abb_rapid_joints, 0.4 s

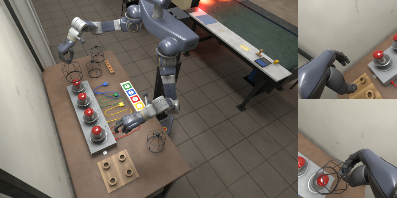R joints 35 76 -57 94 48 -92 37, 576 -155 329, 6 0 -100, 99 10 6, 10, tips 16 35 124, 24 60 125, 6 59 125, -10 43 56, -22 42 51. L joints 78 38 -31 107 61 -88 -26, 451 431 277, 34 -5 -94, -93 14 -34, 62, tips 15 -8 125, 24 -86 126, 6 -85 126, -10 -41 66, -21 -39 60. Torso joints 628. Base. Camera 610 877 1117, -34 -52 -78, -88 48 6
T_ROB_R: MoveAbsJ [34.7,75.8,-57.2,94.1,47.9,-92.0,36.6], vmax, fine, tool0;
T_ROB_R: g_MoveTo 9.6;
T_ROB_R: Set_thumb [15.6,34.9,124.2];
T_ROB_R: Set_index [23.9,60.2,125.1];
T_ROB_R: Set_middle [6.4,58.8,125.5];
T_ROB_R: Set_ring [-10.4,43.1,55.7];
T_ROB_R: Set_little [-21.9,41.6,51.1];
T_ROB_L: MoveAbsJ [78.0,38.3,-31.3,106.8,60.7,-87.5,-25.7], vmax, fine, tool0;
T_ROB_L: g_MoveTo 62.1;
T_ROB_L: Set_thumb [15.4,-8.3,124.5];
T_ROB_L: Set_index [23.8,-85.5,125.7];
T_ROB_L: Set_middle [6.0,-85.4,125.7];
T_ROB_L: Set_ring [-10.0,-40.7,66.4];
T_ROB_L: Set_little [-21.5,-38.7,59.9];
Set_torso [627.6];
Set_base [0.0,0.0,0.0];

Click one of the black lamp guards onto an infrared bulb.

T_ROB_R: MoveAbsJ [36.5,66.5,-64.6,96.0,40.6,-84.0,37.8], vmax, fine, tool0;
T_ROB_R: g_MoveTo 0.0;
T_ROB_R: Set_thumb [16.5,49.4,119.2];
T_ROB_R: Set_index [22.5,54.1,122.8];
T_ROB_R: Set_middle [6.0,51.0,122.3];
T_ROB_R: Set_ring [-10.6,42.8,55.6];
T_ROB_R: Set_little [-21.5,41.5,51.2];
T_ROB_L: MoveAbsJ [78.0,38.4,-31.2,106.7,60.8,-87.6,-25.6], vmax, fine, tool0;
T_ROB_L: g_MoveTo 61.9;
T_ROB_L: Set_thumb [15.5,-8.3,124.5];
T_ROB_L: Set_index [24.5,-85.9,125.7];
T_ROB_L: Set_middle [6.5,-85.4,125.7];
T_ROB_L: Set_ring [-10.0,-40.7,65.8];
T_ROB_L: Set_little [-21.1,-39.2,59.5];
Set_base [-0.1,0.0,0.0];
